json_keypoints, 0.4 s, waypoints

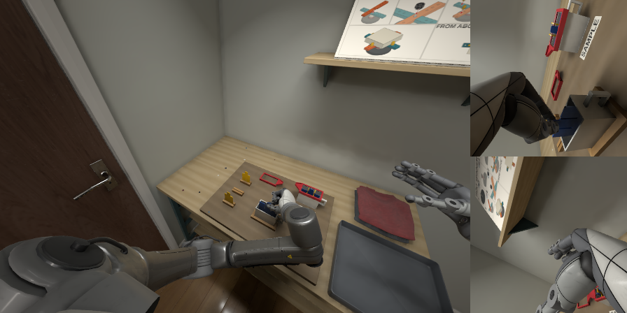R 527 -240 1200, 19 98 12, 98 -18 -7, 104, tips 9 -10 133, 25 112 135, 7 113 135, -11 113 131. L 547 54 923, 20 65 -73, -97 21 -9, 0, tips 17 -42 134, 18 -56 136, 7 -48 69, -11 -46 61. Base. Camera 134 32 1472, 72 31 -62, 39 -92 0
{"right": {"points": [504.6, -356.6, 1185.9, 466.6, -228.3, 1204.0, 588.0, -250.9, 1195.6], "thumb": [8.8, -10.0, 133.1], "index": [24.9, 112.3, 134.9], "middle": [6.5, 112.7, 135.3], "ring": [-11.4, 113.1, 131.3]}, "left": {"points": [522.9, -24.7, 1010.0, 537.6, 55.8, 921.7, 557.1, 51.6, 923.4], "thumb": [17.1, -41.6, 134.4], "index": [17.9, -55.6, 135.7], "middle": [6.9, -48.2, 68.9], "ring": [-10.6, -45.5, 61.0]}, "base": [0.0, 0.0, 0.000]}

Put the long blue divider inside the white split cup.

{"right": {"points": [504.8, -356.5, 1185.9, 466.9, -228.2, 1203.9, 588.2, -250.8, 1195.6]}, "left": {"points": [522.3, -24.5, 991.6, 537.2, 55.7, 903.0, 556.7, 51.5, 904.8], "thumb": [17.1, -42.2, 133.9], "index": [17.9, -54.8, 135.7], "middle": [6.9, -48.2, 68.8], "ring": [-10.6, -46.0, 60.9]}, "base": [-0.5, 0.2, 0.000]}
